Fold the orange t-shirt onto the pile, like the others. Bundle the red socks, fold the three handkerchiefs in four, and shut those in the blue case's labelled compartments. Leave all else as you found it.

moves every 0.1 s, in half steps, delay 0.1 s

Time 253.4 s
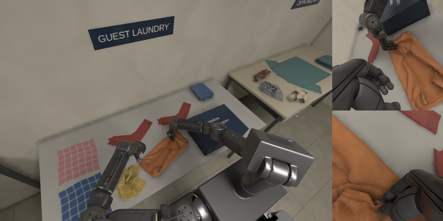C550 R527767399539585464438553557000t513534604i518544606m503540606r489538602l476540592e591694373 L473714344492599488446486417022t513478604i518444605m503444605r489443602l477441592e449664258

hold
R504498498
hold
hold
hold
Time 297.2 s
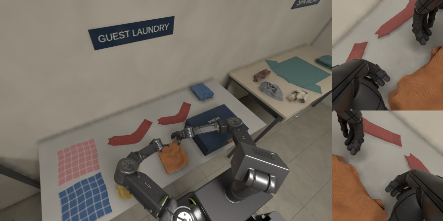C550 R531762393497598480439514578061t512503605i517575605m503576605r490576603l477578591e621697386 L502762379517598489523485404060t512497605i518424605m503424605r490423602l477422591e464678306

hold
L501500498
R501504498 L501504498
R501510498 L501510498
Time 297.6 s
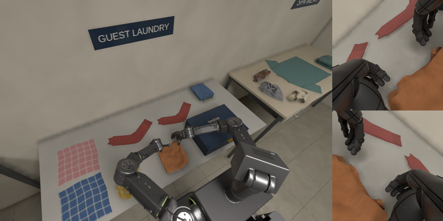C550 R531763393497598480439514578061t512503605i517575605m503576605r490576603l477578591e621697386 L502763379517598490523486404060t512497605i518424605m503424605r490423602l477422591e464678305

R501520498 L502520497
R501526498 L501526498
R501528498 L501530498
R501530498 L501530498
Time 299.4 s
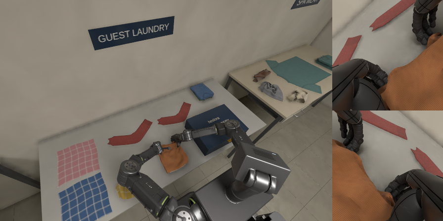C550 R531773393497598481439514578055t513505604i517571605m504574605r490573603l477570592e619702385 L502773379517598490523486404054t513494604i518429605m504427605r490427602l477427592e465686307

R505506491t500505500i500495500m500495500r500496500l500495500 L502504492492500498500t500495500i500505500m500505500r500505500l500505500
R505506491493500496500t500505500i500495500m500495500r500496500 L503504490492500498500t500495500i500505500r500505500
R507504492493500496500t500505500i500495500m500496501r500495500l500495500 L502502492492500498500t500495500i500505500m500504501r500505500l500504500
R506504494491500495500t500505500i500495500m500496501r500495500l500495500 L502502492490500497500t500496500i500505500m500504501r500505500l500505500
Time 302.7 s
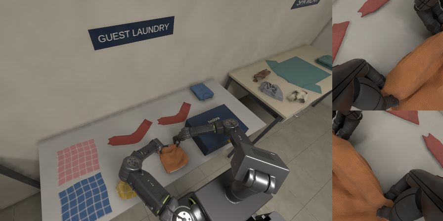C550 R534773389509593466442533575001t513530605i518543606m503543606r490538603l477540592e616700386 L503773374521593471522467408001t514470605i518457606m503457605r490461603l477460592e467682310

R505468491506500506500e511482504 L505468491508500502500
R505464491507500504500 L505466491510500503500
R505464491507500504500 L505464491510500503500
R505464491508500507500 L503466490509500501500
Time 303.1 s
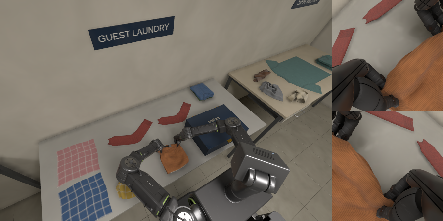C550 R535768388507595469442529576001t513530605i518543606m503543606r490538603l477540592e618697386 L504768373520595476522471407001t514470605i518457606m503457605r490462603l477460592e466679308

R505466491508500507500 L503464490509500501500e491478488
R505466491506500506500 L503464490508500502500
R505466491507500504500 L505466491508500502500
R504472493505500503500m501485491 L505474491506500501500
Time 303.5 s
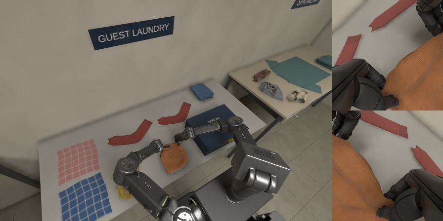C550 R536761387503596474441523577001t513530605i518543606m503543606r490538603l477540592e622694387 L504761372519596481523477405001t514470605i518457606m503457605r490462603l477460592e463674305

R503480495 L503480495
R500488496501500503500
hold
R501498498
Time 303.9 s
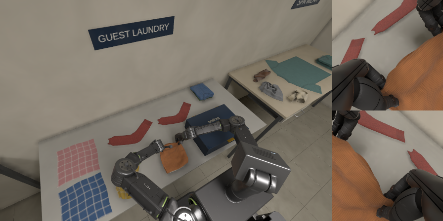C550 R536758386501597475440521578001t513530605i518543606m504543606r490538603l477540592e623693387 L504759372519597483523479405001t514470605i518457606m503457605r490462603l477460592e462673304

hold
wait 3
L501498498502500501500
R502496497 L502496497
R504488493 L505488491
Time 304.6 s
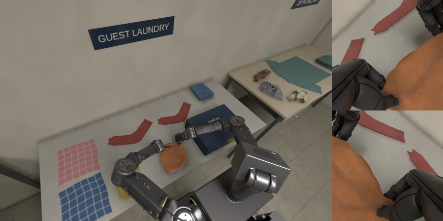C550 R536758386501597475440521577001t513530605i518543606m504543606r490538603l477540592e623693387 L505759372518597484523479405001t514470605i518457606m503457605r490462603l477460592e462673303

R507478488 L508478486
R510470483 L511470481
R512464479 L510464478
R512460475 L512460475
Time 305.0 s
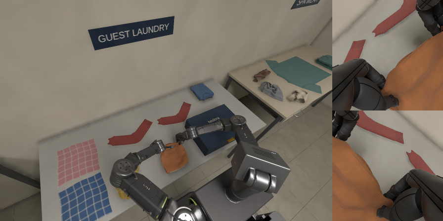C550 R537755384501597475440521578001t513530605i518543606m504543606r490538603l477540592e624692387 L506755370518597484523480405001t514470605i518457606m503457605r490462603l477460592e462672302

R513458473 L513460473e495474485
R517460471 L516460472e496470486
R518462469 L517462471
R519462467e508476502 L519462467
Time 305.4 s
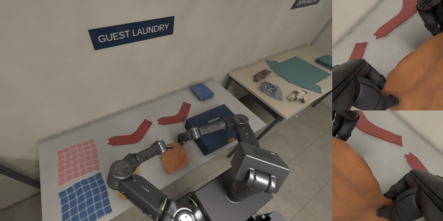C550 R540747379501597475440520578001t513530605i518544606m504543606r490538603l477540592e628689387 L508747364518597484523480405001t514470605i518457606m503457605r490462603l477460592e460666298

R519464467e508474502 L519464467
R518468469e505466503 L519468467
R517470471e505464503 L518470469
R515474474e499464502 L516474472
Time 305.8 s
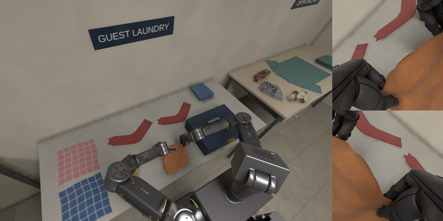C550 R542742374501597475440520578001t513530605i518543606m504543606r490538603l477540592e629686388 L511742360518597484523480405001t514470605i518457606m503457605r490462603l477460592e459664296

R513478478e503470502 L513478478
L508486486
R504492493
hold
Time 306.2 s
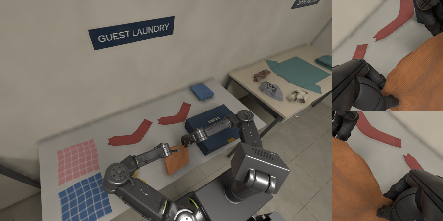C550 R544739371501597475440521578001t513530605i518544606m504543606r490538603l477540592e630680388 L513739356518597484523480405001t514470605i518457606m503457605r490462603l477460592e459661294

hold
hold
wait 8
R498486499503498502500 L500484500502498501500
R498470503507494504500 L499470502506496501500
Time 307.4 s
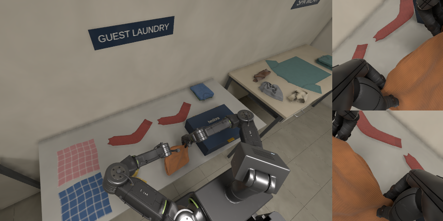C550 R544738371501597475440520577001t513530605i518544606m504543606r490538603l477540592e630680388 L513738356518597484523480405001t514470605i518457606m503457605r490462603l477460592e459661294

R496456507509490508500 L498456503512494503500
R495448509513488510500 L495450504516494505500
R493444512515488511500 L493444508518494506500
R490442517516490512500 L492442514519496507500e500474484
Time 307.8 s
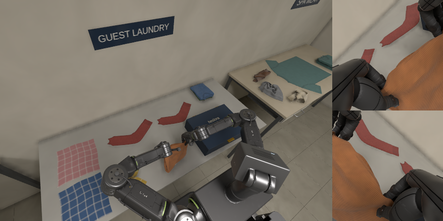C550 R543730373497598482434512574001t513530605i518544606m504543606r490538603l477540592e632676387 L512730358517598493527488404001t513470605i518457606m503457606r490462603l477460592e458658291

R487442522517494514500t507545469 L490442517521498508500
R485444526517496514500 L488444521520500509500
R485446526519498515500m501484491 L486444524520500509500
R484446528520500514500i496471483 L485446526520500509500
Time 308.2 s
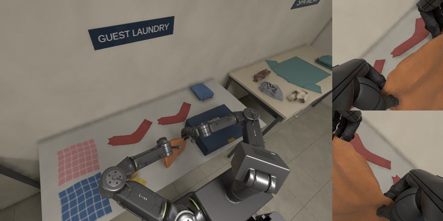C550 R540720378490599492432499573001t514531605i518544606m504544606r490538603l477540592e634673387 L510720362512599505528501404001t514470605i518457606m503457606r490462603l477460592e458654288

R483446529520500514500e505478499 L482446527523500509500
R482448531518500513500 L482448527523502509500
R482450531518498513500 L481450528522502510500
R481452533520498514500 L482452531522502510500t507455469
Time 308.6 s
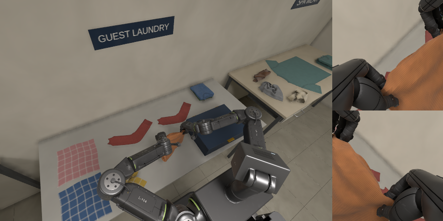C550 R537712383483599502432487572001t514531604i518545606m503544606r490538603l477540592e634670387 L507712367507598516527514405001t514470605i518456606m503457606r490462603l477460592e458653286

R482452536520500516500 L482452531523500509500e503490495
R481454537520500516500 L481454533523500509500
R481454537520500516500 L481454533524500510500
R479456536519500515500 L480456535524500510500
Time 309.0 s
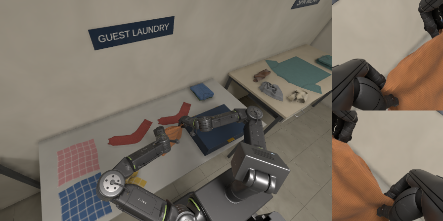C550 R533704390474596514433472569001t514531604i518545606m503544607r490538603l477540592e635669386 L503704374502596529525528407001t514469605i518456606m503456606r490461603l477460592e458651285

R479460536519500515500 L481458533524500510500
R481462533519500515500 L480462530523500509500
R483466529517500514500 L482466527519500507500
R486470524515500511500 L487470522516500505500
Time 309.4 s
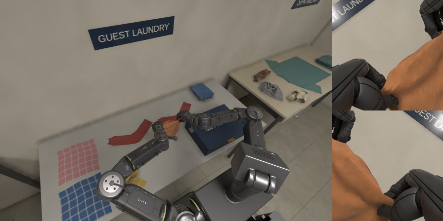C550 R530697398466591524436459565000t514532604i518545606m503544607r490538603l477540592e634669386 L500697380497591542523542412001t514469605i518456606m503456606r490461603l477460592e458651284

R492480514 L492480514510500503500
hold
R500496500501500503500
Re498494499
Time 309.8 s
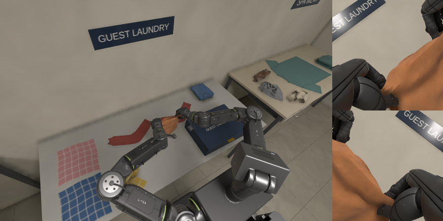C550 R528693401463588529438453563000t514532604i518545606m503544607r490538603l477540592e634669387 L498693383495588547522547414001t514469604i518456606m503456606r490461603l477460592e457652285

hold
hold
hold
hold
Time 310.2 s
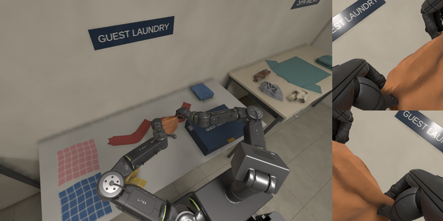C550 R528693401462588529438453563000t514532604i518545606m503544607r490538603l477540592e634668386 L498694383495588547522547415001t514469604i518456606m503456606r490461603l477460592e457652285

hold
hold
hold
hold
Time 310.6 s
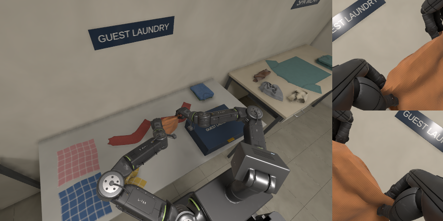C550 R528693401462588529438453563000t514532604i518545606m503544607r490538603l477540592e634668386 L498694383495588547522547414001t514469604i518456606m503456606r490461603l477460592e457652285

hold
hold
hold
hold
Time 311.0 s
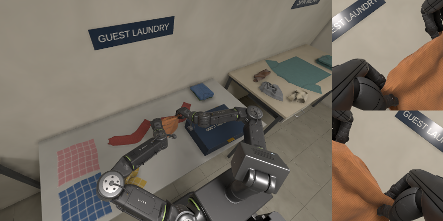C550 R528693401462588529438453563000t514532604i518545606m503544607r490538603l477540592e634668386 L498694383495588547522547414001t514469604i518456606m503456606r490461603l477460592e457652285

hold
hold
hold
hold
B500498500
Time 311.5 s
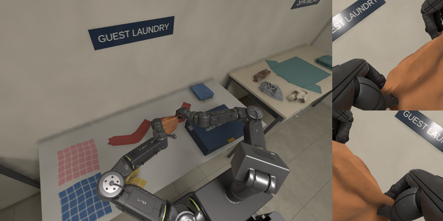C550 R528693401462588529438453563000t514532604i518545606m503544607r490538603l477540592e634668386 L498694383495588547522547414001t514469604i518456606m503456606r490461603l477460592e457652285

B501492500
B502485499
B504477499
B505469498
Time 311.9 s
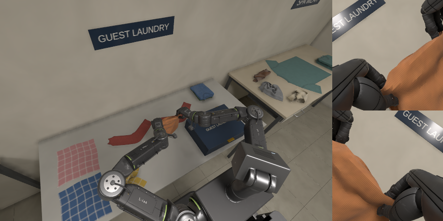C550 R531693403463588529438453563000t514532604i518545606m503544607r490538603l477540592e639668390 L501694385496588547522547415001t514469604i518456606m503456606r490461603l477460592e462652288

B506461498
B507455497
B508449497
B508444497
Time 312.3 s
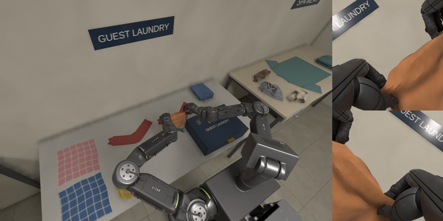C550 R545693414463588529439453564000t514532604i518545606m503544607r490538603l477540592e654668401 L515694397496588547522547414001t514469604i518456606m503456606r490461603l477460592e476652301

B509439497
B510435497
B510432496
B510430496
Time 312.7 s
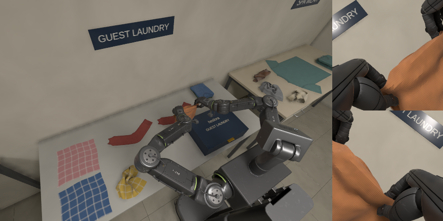C550 R564693428463588529439453564000t514532604i518545606m503544607r490538603l477540592e671668412 L534694411496588547521547414001t514469604i518456606m503456606r490461603l477460592e492652313

B511429496
B511429496
L501498498 B511430496
B510432496
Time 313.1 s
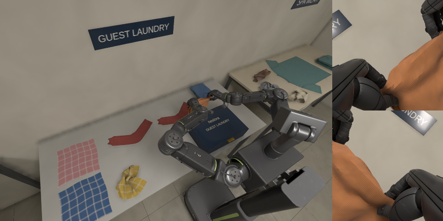C550 R593693449463588530440453565000t514532604i518545606m503544607r490538603l477540592e702668434 L563694433497588547520547414001t514469604i518456606m503456606r490461603l477460592e522652338

B510434497
B509437497
B509441497
B508447497
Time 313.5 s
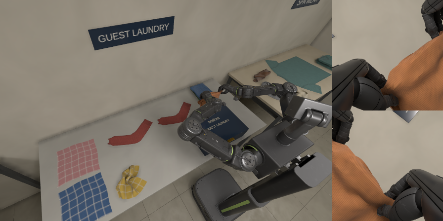C550 R617693466463588530441453565000t514532604i518545606m503544607r490538603l477540592e725668449 L586693450497588547519547414001t514469604i518456606m503456606r490461603l477460592e544652355

B507453497
B506459498
B505466498
B504473499
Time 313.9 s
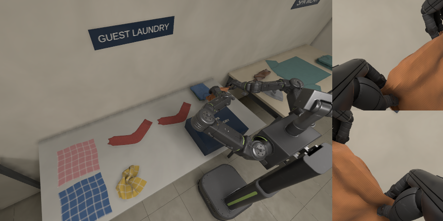C550 R634693478463588530441453566000t514532604i518545606m503544607r490538603l477540592e740668459 L603693462497588547518547414001t514469604i518456606m503456606r490461603l477460592e559652366

B503481499
B502489499
hold
hold
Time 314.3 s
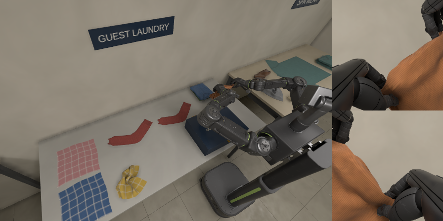C550 R640693482463588530441453566000t514532604i518545606m503544607r490538603l477540592e745668462 L609693466498588547518547413001t514469604i518456606m503456606r490461603l477460592e563652369

hold
hold
hold
hold
